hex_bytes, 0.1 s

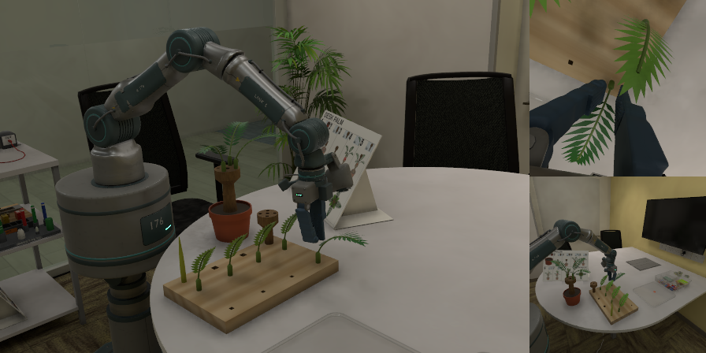R 98 557 1220, 6 100 -3, 59 -1 81, 20. Base. Camera 652, -2 31 95, 100 5 0

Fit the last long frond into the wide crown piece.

8057FC839800800800C7F800800800
